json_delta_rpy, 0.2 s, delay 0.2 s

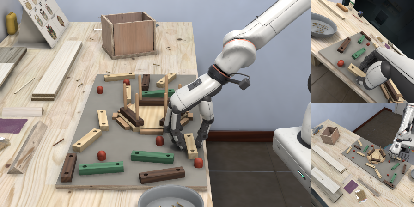R 491 18 38, 0 1 -100, 100 -6 0, 21, tips 21 43 176, 30 86 178, 5 85 177, -18 83 173, -39 83 156. Base. Camera 829 1246 736, -18 -89 -42, -98 20 -1

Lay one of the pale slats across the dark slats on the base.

{"arm": {"position": {"x": -1.6, "y": -16.9, "z": 34.1}, "rotation": {"roll": 0.0, "pitch": 0.0, "yaw": 2.6}, "grip": 0.04, "thumb": {"thumb_x": -0.6, "thumb_y": -1.7, "thumb_z": 1.1}}}
